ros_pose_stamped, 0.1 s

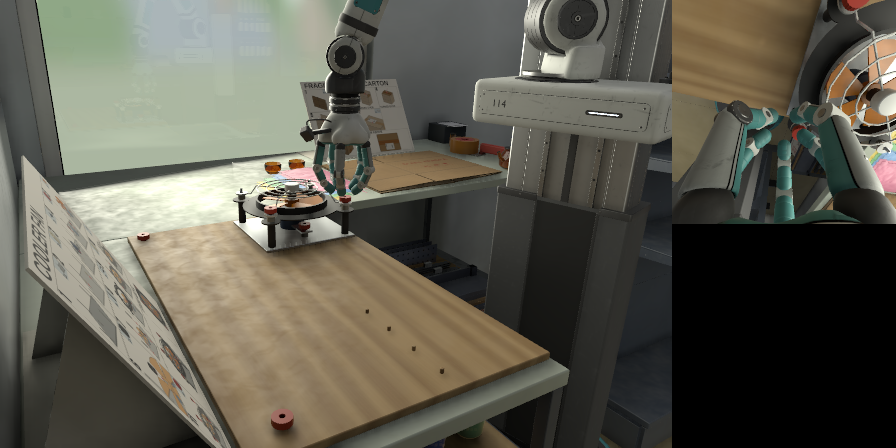R 327 -287 957, -1 0 -100, -82 -58 1, 34, tips 0 -25 146, 24 -8 147, 15 20 147, -14 20 147, -24 -8 146. Base. Camera 1072 445 1243, -66 -67 -33, -71 70 1
pose: {position: {x: 0.3269, y: -0.2874, z: 0.9565}, orientation: {x: 0.888, y: -0.459, z: -0.003, w: 0.002}}
gripper: {position: 0.0341}
thumb: {thumb_x: 0.0000, thumb_y: -0.0251, thumb_z: 0.1463}
index: {index_x: 0.0237, index_y: -0.0078, index_z: 0.1467}
middle: {middle_x: 0.0146, middle_y: 0.0203, middle_z: 0.1466}
ring: {ring_x: -0.0144, ring_y: 0.0205, ring_z: 0.1470}
little: {little_x: -0.0239, little_y: -0.0076, little_z: 0.1465}
base: {forward: 0.0000, left: 0.0000, turn_left: 0.000}

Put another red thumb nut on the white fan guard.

pose: {position: {x: 0.3699, y: -0.2547, z: 0.9570}, orientation: {x: 0.919, y: -0.395, z: -0.002, w: 0.000}}
gripper: {position: 0.0342}
thumb: {thumb_x: 0.0000, thumb_y: -0.0252, thumb_z: 0.1463}
index: {index_x: 0.0239, index_y: -0.0081, index_z: 0.1467}
middle: {middle_x: 0.0146, middle_y: 0.0206, middle_z: 0.1466}
ring: {ring_x: -0.0148, ring_y: 0.0207, ring_z: 0.1470}
little: {little_x: -0.0242, little_y: -0.0077, little_z: 0.1465}
